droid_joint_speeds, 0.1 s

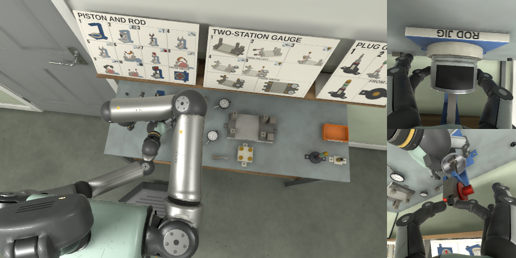R joints 103 3 -114 105 -84 -18 134, 535 -54 220, 46 -25 -85, 51 86 3, 15, tips 0 -18 129, 23 81 144, 0 14 131, -23 81 144. L joints 10 -3 -61 81 56 -34 -84, 568 -60 55, 87 -2 -50, 2 100 1, 77, tips 0 52 145, 23 -78 145, 0 -43 144, -23 -77 145. Torso joints 850. Base. Camera 160 -266 1307, 27 3 -96, 11 -99 0

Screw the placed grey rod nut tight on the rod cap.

[0.00, 0.00, 0.00, 0.00, 0.00, 0.00, 0.00, 0.89, 0.000, 0.000, 0.000, 0.000, 0.027, -0.012, 0.000, 0.000, 0.000, 0.000, 0.027, -0.012, 0.00, 0.00, 0.00, 0.00, 0.00, 0.00, 0.00, 0.51, 0.000, 0.000, 0.000, 0.000, 0.000, 0.000, 0.000, 0.000, 0.000, 0.000, 0.000, 0.000, 0.000, 0.000, 0.000, 0.00]
